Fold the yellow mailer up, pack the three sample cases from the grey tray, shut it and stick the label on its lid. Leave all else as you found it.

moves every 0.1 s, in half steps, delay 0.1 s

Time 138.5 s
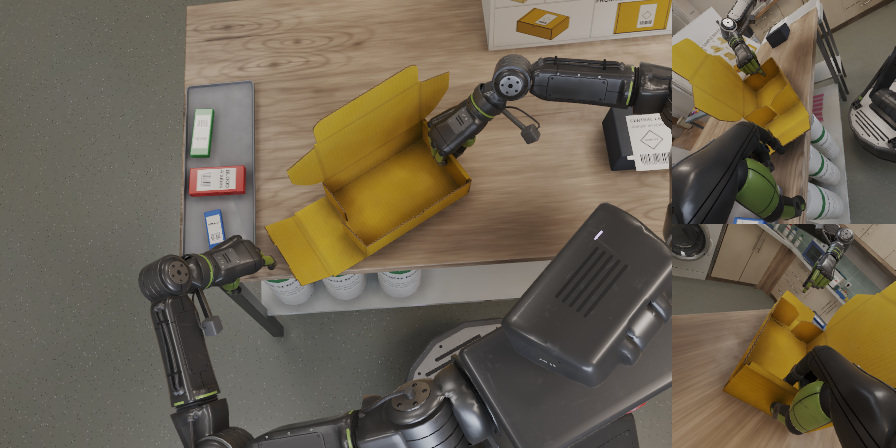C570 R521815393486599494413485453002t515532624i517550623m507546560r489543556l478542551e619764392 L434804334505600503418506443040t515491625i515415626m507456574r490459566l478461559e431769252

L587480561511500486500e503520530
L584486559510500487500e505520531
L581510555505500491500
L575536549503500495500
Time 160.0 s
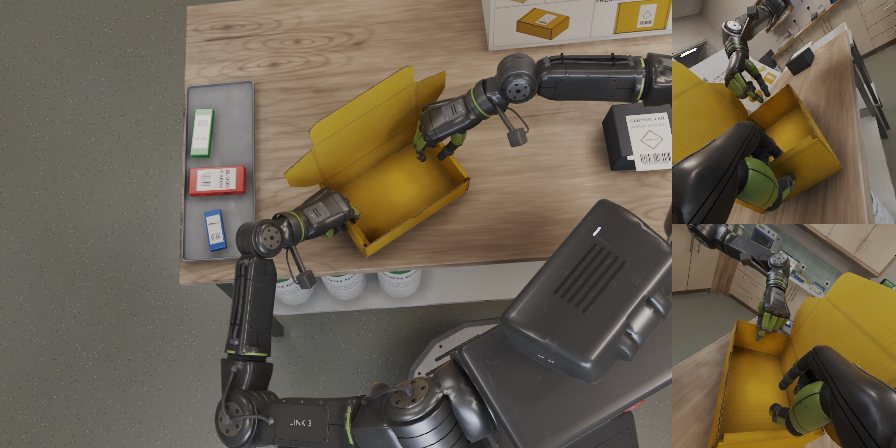C570 R513799387478596482403476494010t515529624i515565625m507544574r490540566l479539560e621756393 L474814360524595517422530446001t516463622i516441624m507454562r490457556l478458551e437783267

R477494484488534500500e490480506 L502506497501500498500
R477494484488536500500e487478506
R477494484487536502500e486496504
R478496482486534501500e485510502
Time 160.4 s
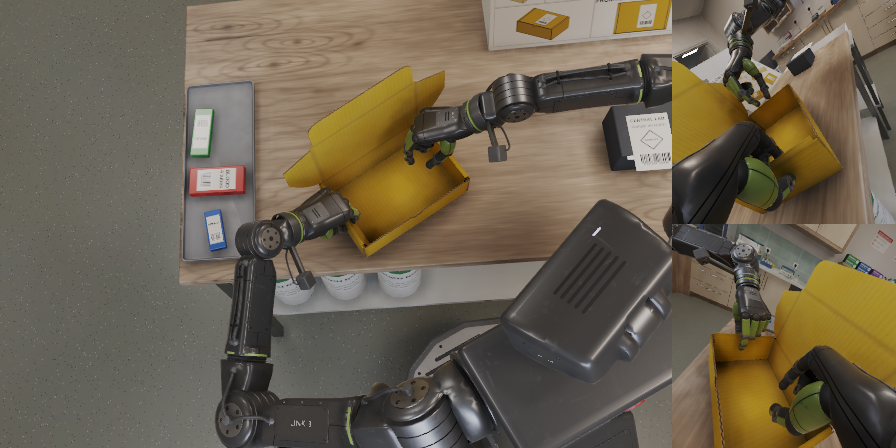C570 R507798384472594480405476521010t515529624i515565625m507544574r490540566l479539560e619753393 L474814360525595518422531446001t516463622i516441624m507454562r490457556l478458551e437784267

R478496482486534501500e478520501
R479500485483534501500e481524500 L504506498501500498500
R479508488480534502500
R479514488480532502500
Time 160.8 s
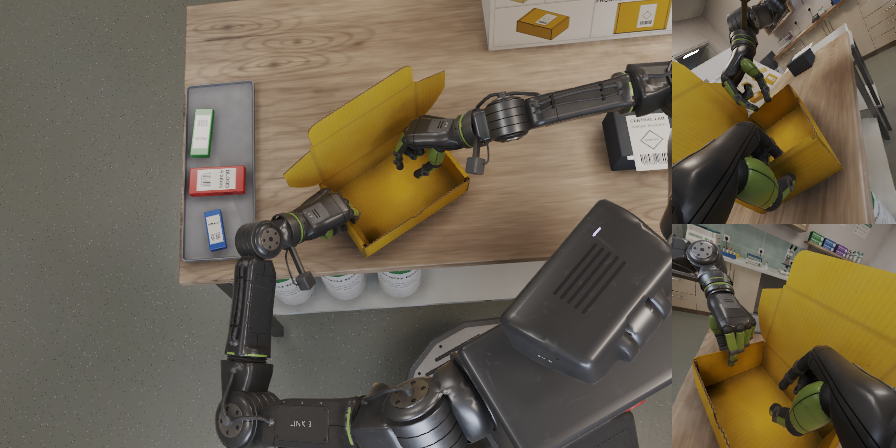C570 R502799381466591476414480547010t515529624i515565625m507544574r490540566l479539560e615758394 L474814360525595518422531446001t516463622i516441624m507454562r490457556l478458551e437784266

R479514488478530501500 L504504498
R480514486477530503500 L504504498499500497500
R480514486477530503500
R480514486479530504500
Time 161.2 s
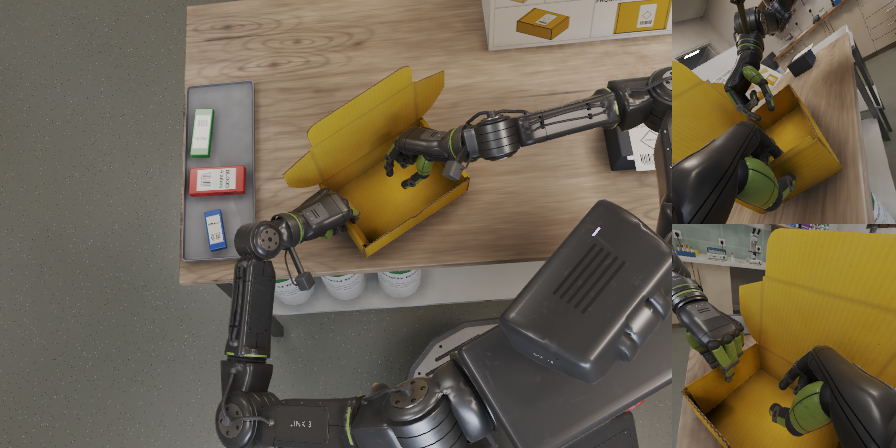C570 R497802378458585469428489568010t515529624i515565625m507544574r490540566l479539560e610767392 L474814360526595518422532446001t516463622i516441624m507454562r490457556l478458551e437784266

R480516486480530502500 L504504498501500498500
R478520482480528502500
R475530480483524501500
R467554469e460544481 L504504498501500498500
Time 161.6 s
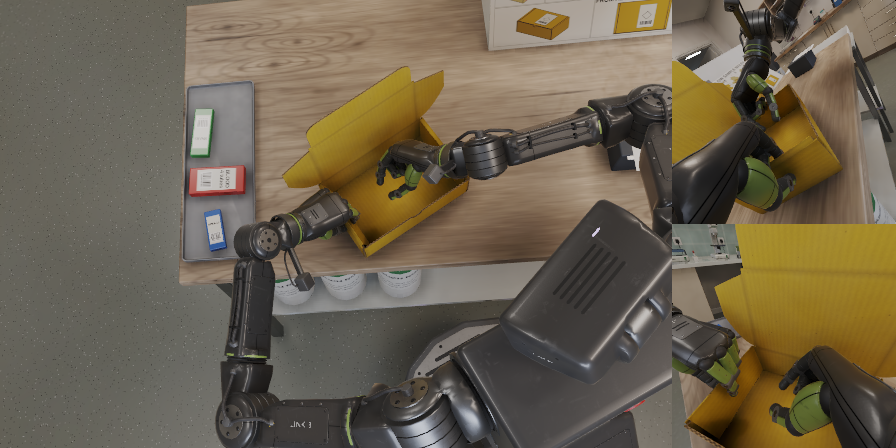C570 R491807375450580466443499582010t515529624i515565625m507544574r490540566l479539560e604777389 L473814360526595519422532446001t516463622i516441624m507454562r490457556l478458551e437784266

R461568460497504501500e454546475
R461556463e458540477
R468534472
R476518479 L504504498501498498500
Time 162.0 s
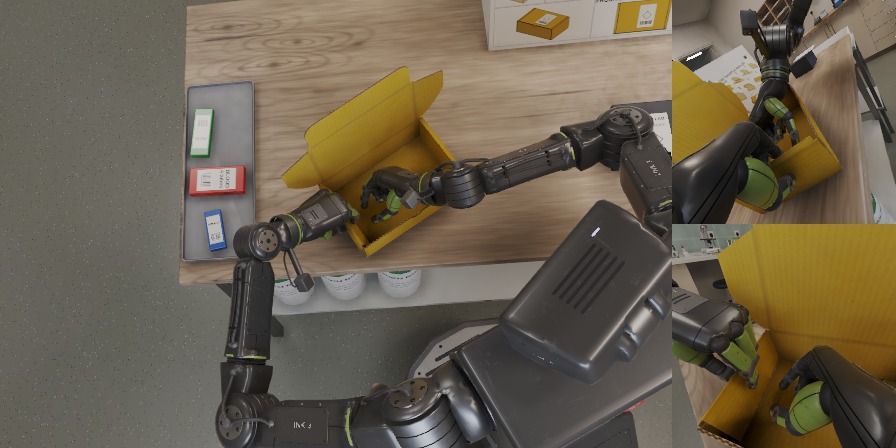C570 R483819367450579466445501583010t515529624i515565625m507544574r490540566l479539560e594785384 L473814359527594519423533446001t516463622i516441624m507454562r490457556l478458551e437784266

R478508482
R482504487
R487502490 L505504499
R494498494 Lt505469485
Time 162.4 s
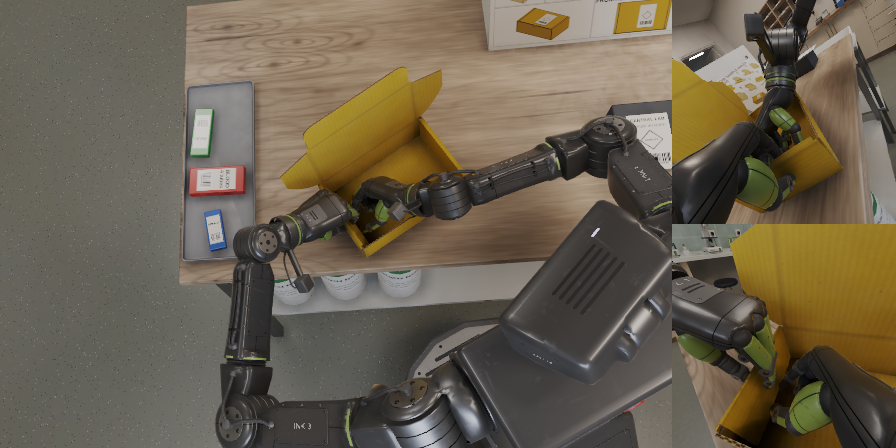C570 R478821365450580466445501584010t515529624i515564625m507544574r490540566l479539560e590787382 L473814359527594520423534445000t516463622i516442624m507454562r490457556l478458551e437784265

R499498495i500501500
hold
Ri500502500
Rt501500500
R497498493
R495496492t502499501
